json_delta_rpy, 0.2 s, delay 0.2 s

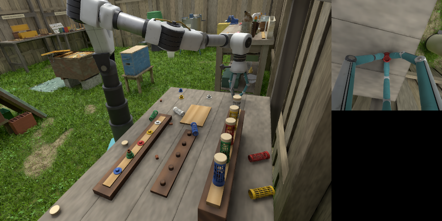R 720 -159 817, 0 0 -100, 68 74 0, 15, tips 0 -14 199, 12 7 199, -12 7 199. Base. Camera 361 -1075 1303, -3 86 -51, 100 -1 -9

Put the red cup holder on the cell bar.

{"arm": {"position": {"x": -6.9, "y": -11.1, "z": 15.4}, "grip": 0.00}}
